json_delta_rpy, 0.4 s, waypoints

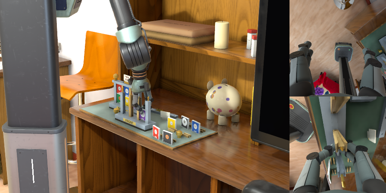R 302 -349 88, 8 -9 -99, 70 -70 12, 1, tips 0 -10 145, 12 8 147, -12 8 147. L 599 164 285, 0 0 -100, 0 -100 0, 126, tips 0 75 145, 12 -74 147, -12 -74 147. Base. Camera -1648 -490 741, 95 7 -29, 7 -100 0

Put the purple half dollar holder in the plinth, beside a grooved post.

{"right": {"position": {"x": 0.0, "y": -0.2, "z": -4.8}, "rotation": {"roll": 0.0, "pitch": -0.1, "yaw": 0.0}, "grip": 0.08, "thumb": {"thumb_x": 0.0, "thumb_y": -4.0, "thumb_z": 0.2}, "index": {"index_x": 0.0, "index_y": 5.8, "index_z": 0.3}, "middle": {"middle_x": 0.0, "middle_y": 5.8, "middle_z": 0.4}}, "left": {"position": {"x": -0.1, "y": 0.0, "z": 0.0}}, "base": {"forward": 0.0, "left": 0.1, "turn_left": 0.0}}
